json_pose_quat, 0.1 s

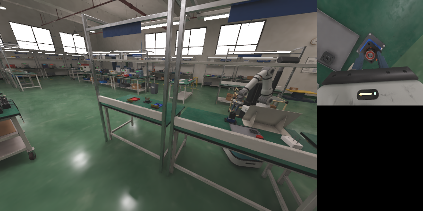R 219 -456 972, 7 -20 -98, -95 -32 0, 39. Base. Camera 1557 -1317 1492, -93 -8 -37, -10 99 3
{"arm": {"position": [0.219, -0.456, 0.972], "rotation": [0.063, 0.809, -0.578, 0.088], "gripper": 0.039}, "base": [0.000, 0.000, 0.000]}

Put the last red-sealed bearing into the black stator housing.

{"arm": {"position": [0.219, -0.456, 0.973], "rotation": [0.022, 0.813, -0.581, 0.031]}}
